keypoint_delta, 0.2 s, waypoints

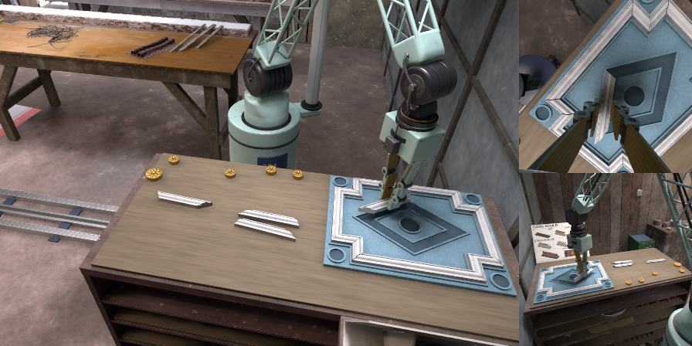R 362 707 756, -1 100 0, 39 1 -92, 24. Base. Camera 786, 1 64 77, 100 -1 0

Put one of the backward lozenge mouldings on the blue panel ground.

R499503500505500492499500508 B500500500
